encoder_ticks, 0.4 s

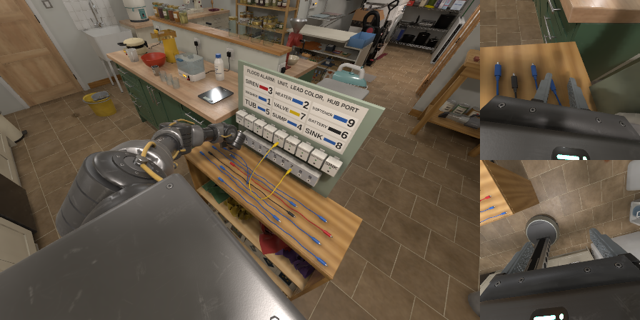R joints -20 134 30 127 -64 33 155, 391 -382 443, 0 0 -100, 0 -100 0, 110. L joints 43 52 -61 59 -30 -60 -47, 564 692 66, 25 73 -64, 95 -32 0, 32. Torso joints 869. Base. Head 48 47. Camera 103 60 744, 46 51 -73, 74 -67 0
1817,3577,2394,3496,1318,2425,3811,110,2535,2638,1355,2722,1703,1361,1515,32,869,0,0,2048,2594,2583

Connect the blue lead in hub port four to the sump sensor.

1818,3576,2394,3497,1318,2425,3812,110,2547,2547,1395,2594,1695,1301,1547,29,869,0,0,2048,2592,2583
